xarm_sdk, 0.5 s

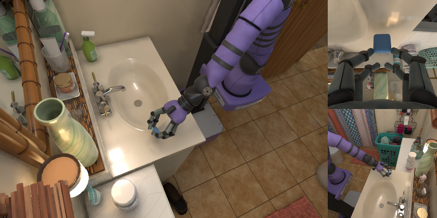R 185 -525 937, 9 -71 -70, 99 12 0, 35, tips 18 -25 146, 18 26 147, -18 12 143, -18 -13 143. Camera 449 -683 1629, -42 28 -86, 39 91 11
arm.set_servo_cartesian([185.2, -525.2, 937.1, 180.0, 45.9, 97.1])
arm.set_gripper_position(236)
arm.move_thumb(18.4, -25.0, 146.3)
arm.move_index(18.4, 25.9, 146.7)
arm.move_middle(-18.4, 12.0, 142.9)
arm.move_ring(-18.4, -13.1, 143.0)

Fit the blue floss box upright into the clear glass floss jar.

arm.set_servo_cartesian([162.6, -548.8, 994.5, 179.9, 45.9, 98.4])
arm.set_gripper_position(138)
arm.move_thumb(18.4, -15.0, 143.7)
arm.move_index(18.4, 11.5, 143.1)
arm.move_middle(-18.4, 11.6, 143.0)
arm.move_ring(-18.4, -13.0, 143.0)
